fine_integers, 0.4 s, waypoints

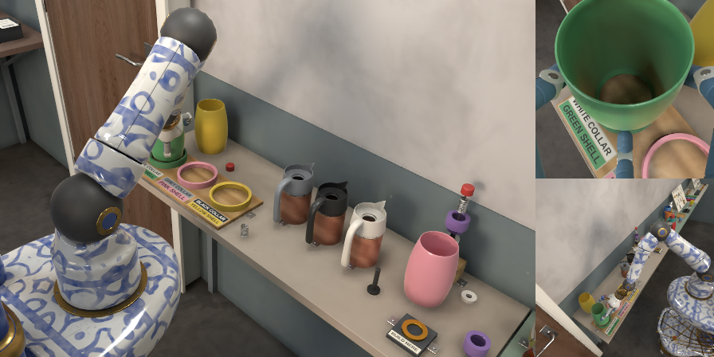R 548 355 111, 49 55 -67, 41 -83 -39, 99, tips 0 -61 147, 52 32 147, -44 26 147. Base. Camera -305 -615 853, 67 48 -57, 61 -79 5
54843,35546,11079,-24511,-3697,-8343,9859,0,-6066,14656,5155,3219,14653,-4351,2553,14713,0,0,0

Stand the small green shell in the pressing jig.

54806,35563,9133,-24475,-3721,-8447,8811,0,-5737,14648,4976,2758,14639,-4847,2803,14615,0,-2,0
